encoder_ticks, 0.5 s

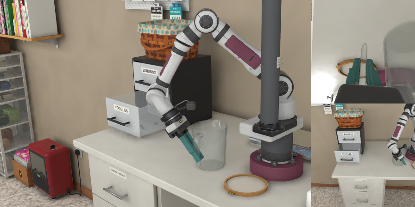R joints -43 41 110 -8 75 -7, 151 207 70, -52 -23 -82, 36 -93 3, 10. Camera -765 1143 636, 74 -62 -28, -65 -75 -5
1554,2510,3296,1952,2899,1971,10

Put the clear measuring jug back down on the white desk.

1558,2512,3296,1954,2900,1964,36
